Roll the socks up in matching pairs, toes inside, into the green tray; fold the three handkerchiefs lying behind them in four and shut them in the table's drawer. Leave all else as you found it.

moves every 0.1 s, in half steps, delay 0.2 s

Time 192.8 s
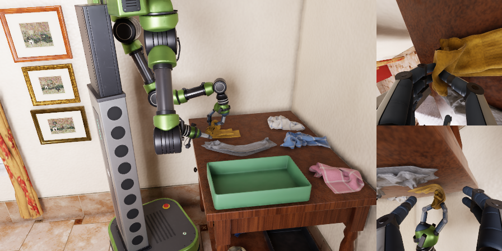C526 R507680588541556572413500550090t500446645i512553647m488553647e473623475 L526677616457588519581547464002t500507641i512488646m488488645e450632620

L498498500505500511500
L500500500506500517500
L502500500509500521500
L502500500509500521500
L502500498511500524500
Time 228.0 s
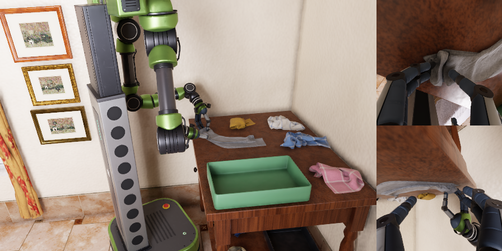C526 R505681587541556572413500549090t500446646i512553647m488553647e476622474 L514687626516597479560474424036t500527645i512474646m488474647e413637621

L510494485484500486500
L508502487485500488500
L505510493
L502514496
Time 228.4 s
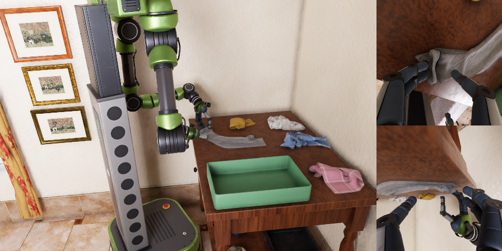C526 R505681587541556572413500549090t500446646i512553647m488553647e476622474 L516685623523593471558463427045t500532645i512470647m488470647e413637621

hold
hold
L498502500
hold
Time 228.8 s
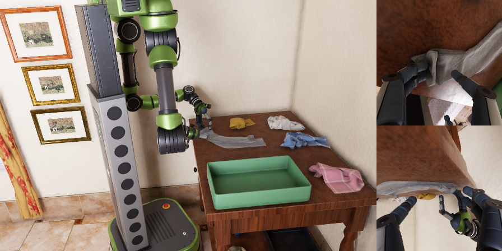C526 R505681587541556572413500549090t500446646i512553647m488553647e476622474 L516686623525592468557460428046t500532645i512469647m488469647e413637620

hold
L498502500
L498504500
L498506500
L498508500
L500508500
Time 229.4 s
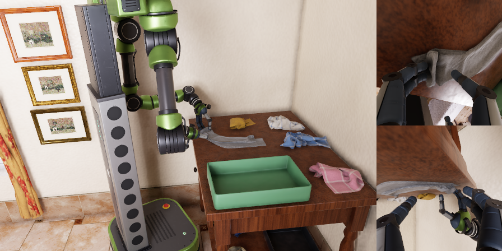C526 R505681587541556572413500549090t500446646i512553647m488553647e476622474 L516687623525592468557460428046t500532645i512469647m488469647e413637620

L500508500
L500508500
L498510500
L498508500
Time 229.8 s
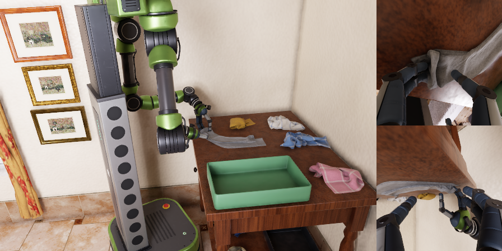C526 R505681587541556572413500549090t500446646i512553647m488553647e476622474 L516688623525592468557460428046t500532645i512469647m488469647e413637621

hold
L498498500
hold
Li500498501
Li500498501
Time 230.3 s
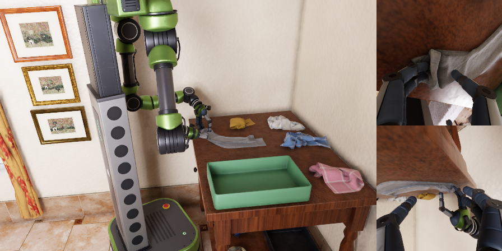C526 R505681587541556572413500549090t500446646i512553647m488553647e476622474 L516689623525592469557460428044t500532645i512471646m488470646e413637621

hold
Li500498501
hold
L498502500
L498504500
hold
Li500497500
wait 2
R506494501496500503500t500507500i500493500m500493500 Li500496501
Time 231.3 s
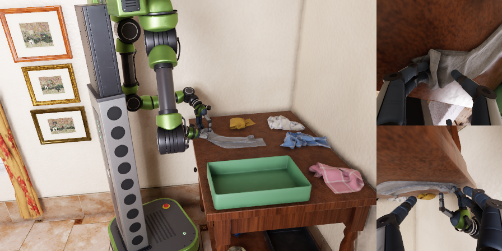C526 R505681587541556572413500549090t500446646i512553647m488553647e476622474 L516689623525592469557460428045t500532645i512470646m488470646e413637620

R514490504493500507500t500512500i500488500m500488500
R524484505489502511500t500512500i500488500m500488500
R532480506486502514500t500512500i500488500m500488500 Li500496501
R539476509482504518500t500502500i500498500m500498500
R545474510477504521500t500509499i500493500m500493500
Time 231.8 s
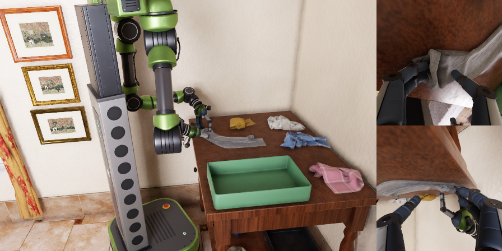C526 R507680587539559570413499549071t500456646i512544647m488544647e472622474 L516689623525592469557460428045t500532645i512470646m488470646e413637620

R547474512475504523500t500503500i500497500m500497500 Li500495501
R547476512475502523500t500505500i500495500m500495500
R545480512475502523500t500506499i500495499m500495499
R543484511473502525500t500516496i500487498m500487498
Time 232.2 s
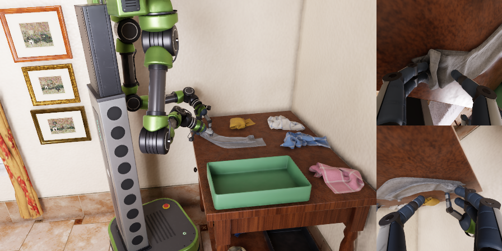C526 R513676588534571562415495552056t500464645i512537647m488537647e460625480 L516689623525592469557460428045t500532645i512470646m488470646e413637620

R539486511473502525500t500501500i500499500m500499500
R535490510473502525500t500510498i500492499m500492499
R533494514475500525500t500495502i500502501m500502501 Li500494502m500499501
R530500518477498527500
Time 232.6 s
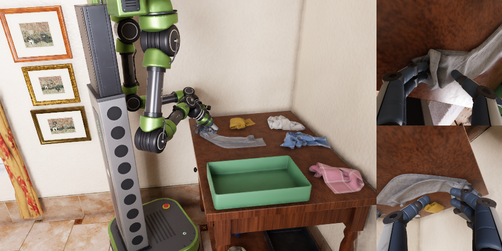C526 R520674590524582551416492554037t500474643i512528646m488528646e455630493 L516689623525592469557460428045t500532645i512470646m488470646e413637620

R527504525478494530500t500494502 Lm500498501
R527508529478494530500 Li500494501
R524512535478492530500
R524514537479494528500
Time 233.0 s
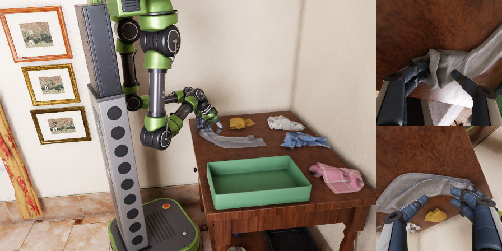C526 R524674592512591540417487555042t500470645i512530646m488530646e459635507 L516689623525592469557460428045t500532645i512470647m488470647e413637620

R519518539479494528500 Li500493501m500498500
R518522536479494528500
R512526532478492530500
R511530524479492528500
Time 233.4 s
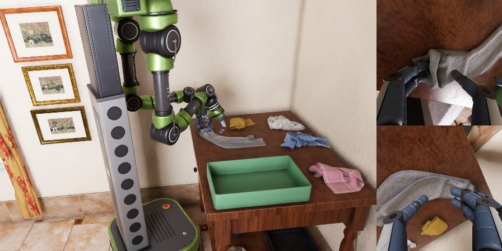C526 R528677597496595530418480553044t500469646i512530647m488530647e467637521 L516689623525592469557460428045t500532645i512470647m488470647e413637620

R506536515483494522500
R503540508488496515500
R500542504
R500542500498500504500 Li500492501
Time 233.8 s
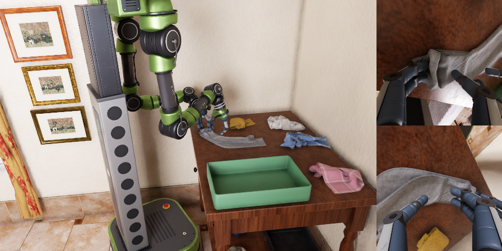C526 R530681602481596518419474553044t500469646i512530647m488530647e475637532 L516689623525592468557460428045t500532645i512470647m488469647e413637620

R500530500 Lm500498500
hold
hold
Li500492500
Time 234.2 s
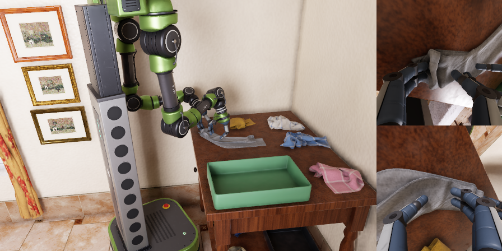C526 R530688602477596515420472553044t500469646i512530647m488530647e477637534 L516689623525592468557460428045t500532645i512470647m488469647e413637620

Lm500499500
hold
Li500493501
R498502500
R498502498t500499500
R503504492
R508502487 Li500494502
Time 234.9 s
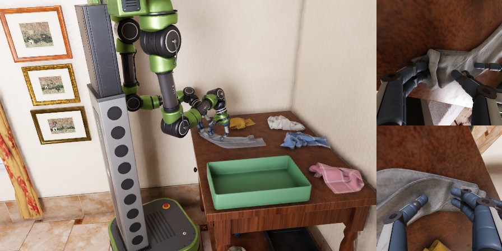C526 R530689602477596515420472553044t500469646i512530647m488530647e477637534 L516689623525592468557460428046t500532645i512469646m488469646e413637620

R512500481
R515500480
R515500480
R515500480t500498500
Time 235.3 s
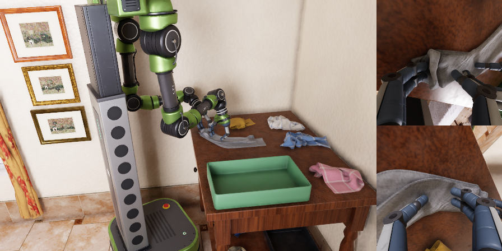C526 R531689601477596515420472553043t500470645i512530647m488530647e477637533 L516689623525592468557460428046t500532645i512469646m488469646e413637620

R515500480
R515500478
R515500478
R515500478t500498500 Li500494502
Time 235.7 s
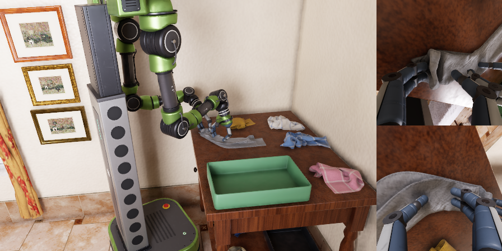C526 R533689598477596516420472553043t500470645i512530647m488530647e476637533 L516689623525592469557460428046t500532645i512469646m488469646e413637620

R517500480
R515500480
R517500480
R515500480t500498501 Lm500500501
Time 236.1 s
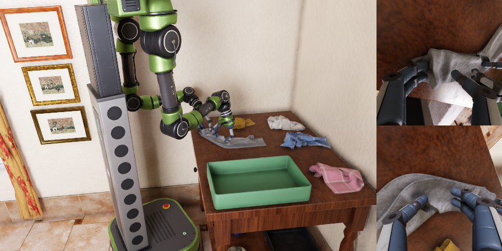C526 R535689594477596516420472553044t500469645i512530647m488530647e476637532 L516689623525592469557460428046t500532645i512469647m488469646e413637620

R510500485 Lm500501500
R505500491 Li500494501
Rt500497501
hold
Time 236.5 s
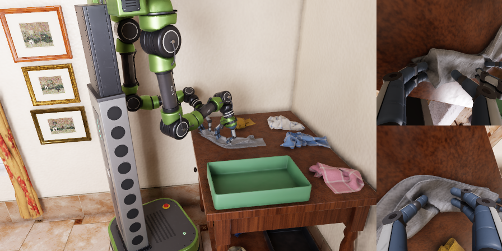C526 R538689592477596516420472553043t500470645i512530647m488530647e476637531 L516689623525592469557460428045t500532645i512469647m488469647e413637620

Lm500499500
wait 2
R503500494t500496500
R505500491
R507500489
R507498489
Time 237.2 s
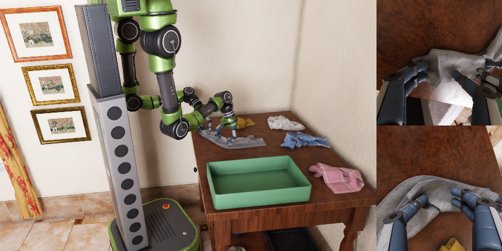C526 R538689591477596515420472553044t500469646i512530647m488530647e476637531 L516689623525592469557460428045t500532645i512469647m488470646e413637620

R507484491
R507470495
R508460497500496500500
R512458501500494500500t500501500 Li500494500
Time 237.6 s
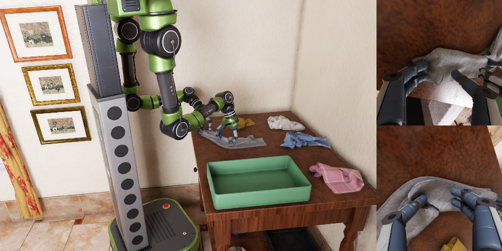C526 R540688589477596515420472553046t500467646i512530647m488530647e476637531 L516689623525592469557460428045t500532645i512469647m488470646e413637620

R519462506500490500500t500503500
R531470512500486500500
R544476519500482500500 Li500494501
R557482525500480500500
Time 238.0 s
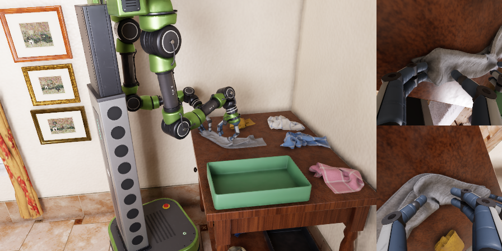C526 R542682590476596515418472551045t500468646i512530647m488530647e478637532 L516689623525592469557460428045t500532645i512469646m488469646e413637620

R569486531500480500500
R578488536500482500500
R576492535500484500500
R569494533500486498500 Li500494502
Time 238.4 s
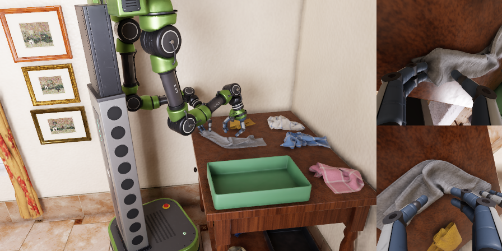C526 R551679594475596512414472542044t500469646i512530647m488530647e484635537 L516689623525592469557460428046t500532645i512469646m488469646e413637620

R546496522
R525498511
hold
hold
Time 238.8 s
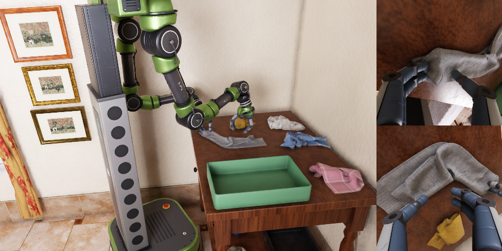C526 R561679598474596510411472536044t500469646i512530647m488530647e493632544 L516689623525592469557460428045t500532645i512469646m488469646e413637620

hold
hold
Li500495501
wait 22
R498506498
R497514496
R497524494
R495530493
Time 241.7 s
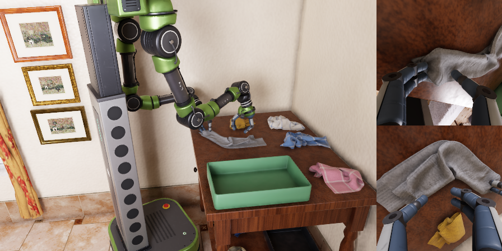C526 R562679599475596510411473535044t500469646i512530647m488530647e494632545 L516689623525592469557460428045t500532645i512469647m488469646e413637620

R495534493
R495534493
R495532493
R495528493 Li500495502
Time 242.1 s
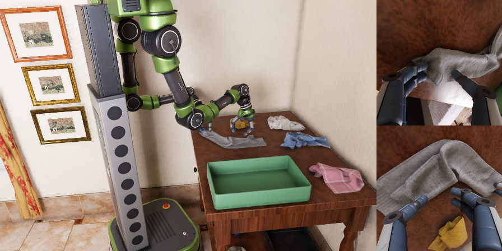C526 R561683598475596510411473535044t500469646i512530647m488530647e493633544 L516689623525592469557460428045t500532645i512469647m488469646e413637620

R501518492
R509510491
R515504490
R517500490
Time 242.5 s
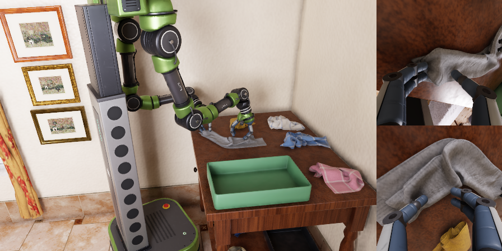C526 R561688597474596510411472535044t500469646i512530647m488530647e492633543 L516689623525592469557460428045t500532645i512469647m488469646e413637620

R518498488 Li500494501
R518498488
R518500488
R517500490
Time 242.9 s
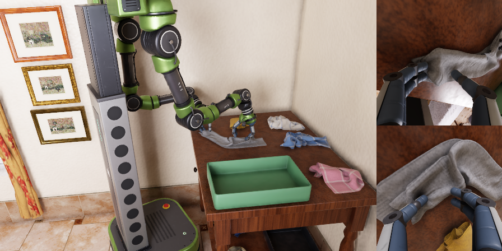C526 R563688595475596510411473535044t500469646i512530647m488530647e493633543 L516689623525592469557460428045t500532645i512470647m488469646e412637620

R517500490 Li500494500
R519498490
R519498490
R519498490
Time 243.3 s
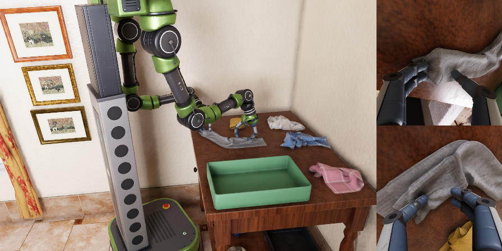C526 R566688594474596510411472535044t500469646i512530647m488530647e495632543 L516689623525592469557460428045t500532645i512469647m488469646e412637620

R517498490
R515500490
R511500491
hold
